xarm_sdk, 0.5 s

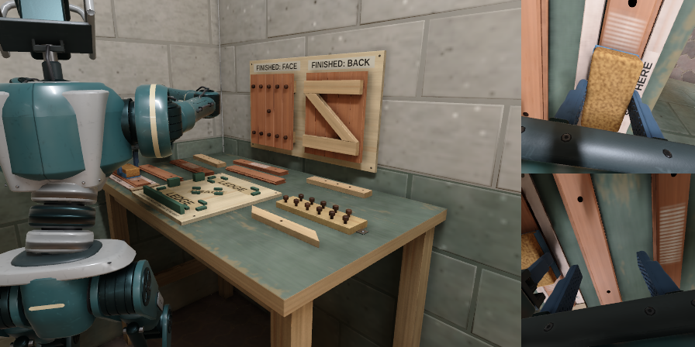R 575 -172 113, 0 1 -100, 50 -87 -1, 72. L 505 -46 43, 1 0 -100, -50 86 0, 51. Base. Camera -855 -307 361, 95 -18 -26, -19 -98 -1
right.set_servo_cartesian([574.6, -171.7, 112.8, -179.6, 0.0, 30.0])
right.set_gripper_position(558)
left.set_servo_cartesian([505.3, -46.4, 43.0, -180.0, 0.6, -149.8])
left.set_gripper_position(393)
base.move(0.0, 0.0, 0.0)

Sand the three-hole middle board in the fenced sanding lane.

right.set_servo_cartesian([575.1, -171.7, 112.3, -179.6, 0.0, 30.0])
left.set_servo_cartesian([491.9, -52.7, 36.0, -180.2, 0.2, -149.9])
left.set_gripper_position(318)
base.move(0.2, 0.1, 0.0)
